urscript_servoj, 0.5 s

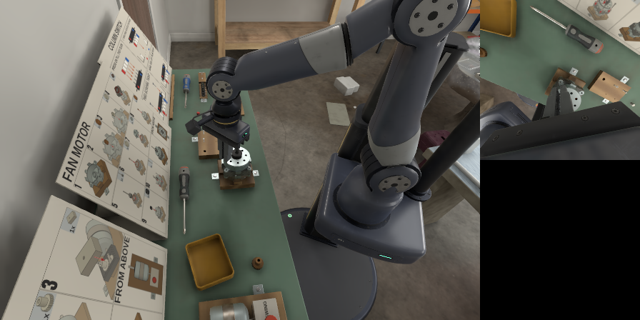R joints 77 22 92 0 66 -61, 152 -393 136, 0 1 -100, -28 -96 -1, 5. Torso joints 442. Base. Camera 592 -210 652, -63 -20 -75, -36 93 5
servoj([1.3423, 0.3906, 1.6071, 0.0037, 1.1490, -1.0626])
rq_move(244)
set_torso([0.442])
set_base([0.000, 0.000, 0.0000])

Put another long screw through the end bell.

servoj([1.3413, 0.3947, 1.6109, 0.0034, 1.1412, -1.0626])
rq_move(254)
